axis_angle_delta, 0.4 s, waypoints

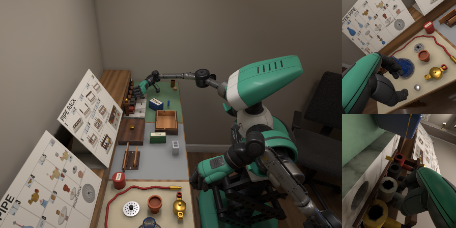R 706 -477 73, 93 11 -36, -10 99 5, 3, tips 16 35 124, 16 61 125, 7 45 63, -10 43 56, -22 42 51. L 374 360 262, 0 0 -100, -100 -1 0, 31, tips 15 -24 124, 23 -70 125, 6 -70 125, -10 -41 66, -21 -39 59. Base. Camera 533 805 867, -6 -80 -59, -100 4 5

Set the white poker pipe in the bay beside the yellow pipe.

right position: 0.1 0.1 -0.2; rotation: -0.32 -0.71 0.63 0.1; gripper: 0.0; thumb: 0.1 1.2 -0.4; index: 0.2 -1.3 -0.4; middle: 0.0 0.0 0.0; ring: 0.0 0.0 0.0; little: 0.0 0.0 0.0
left position: 0.0 0.0 0.0; thumb: 0.0 0.0 0.0; index: 0.0 0.0 0.0; ring: 0.0 0.0 0.0; little: 0.0 0.0 0.0
